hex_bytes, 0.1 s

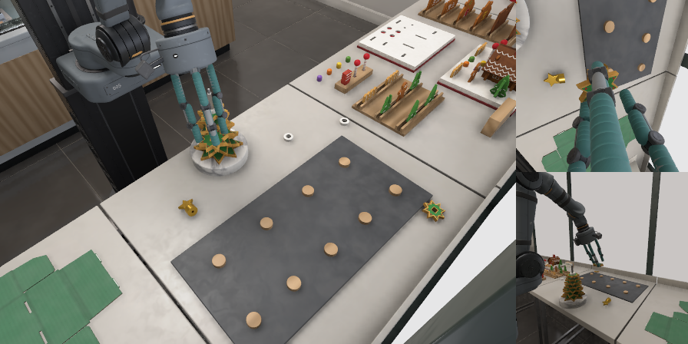R -112 504 524, 19 90 -39, 96 -25 -12, 48. Base. Camera 725, -3 77 64, 100 3 0

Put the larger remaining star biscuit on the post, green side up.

8CF83272180D7E27C5A81800800800
